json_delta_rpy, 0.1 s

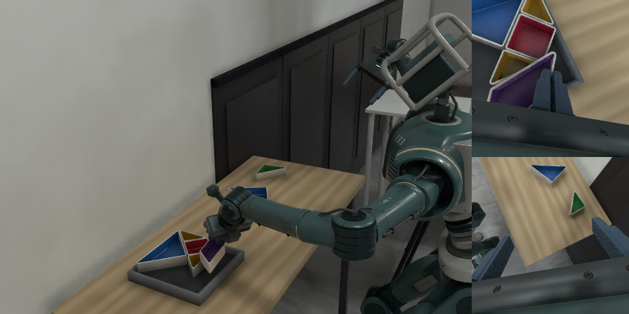R 315 -380 322, 51 54 -67, 86 -36 36, 110. L 526 348 99, 43 -41 -80, -68 -73 1, 3. Base. Camera -2 1430 841, 37 -84 -39, -92 -39 -3

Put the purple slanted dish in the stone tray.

{"left": {"position": {"x": 0.6, "y": 8.2, "z": -2.5}, "rotation": {"roll": 0.2, "pitch": 0.1, "yaw": -2.3}, "grip": 0.00}}
